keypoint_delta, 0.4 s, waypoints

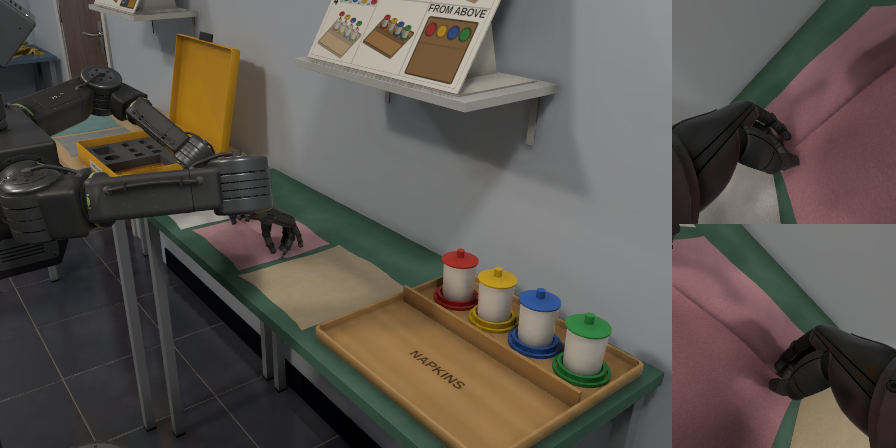R -131 632 1286, 0 100 0, 81 0 58, 8, tips 12 26 105, 17 51 105, 3 43 106, -10 38 103, -24 75 91. L -240 631 1445, -1 100 0, -81 0 -58, 11, tips 12 -26 106, 18 -60 106, 4 -41 106, -10 -38 102, -23 -40 92. Base. Camera 645, 0 41 91, 100 0 0

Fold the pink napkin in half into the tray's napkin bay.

R501502500507499504494499496t503524490i500488496m501493497r500503500l500498500 L499503501511500507493500493t504465483i499518494m500506495r500494500l500494500 B500500500
